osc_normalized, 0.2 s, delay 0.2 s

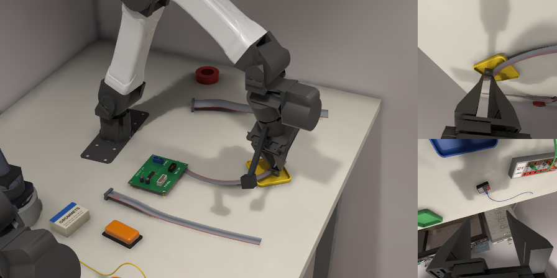R 321 -310 111, 54 16 -83, -4 99 16, 75. L 413 276 29, 14 50 -85, -97 24 -2, 16. Camera 655 -769 834, -28 77 -57, 94 34 0

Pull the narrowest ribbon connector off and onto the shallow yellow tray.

[0.000, 0.000, 0.000, 0.000, 0.000, 0.000, -1.00, -0.003, 0.001, 0.000, 0.004, 0.003, 0.000, 0.18]
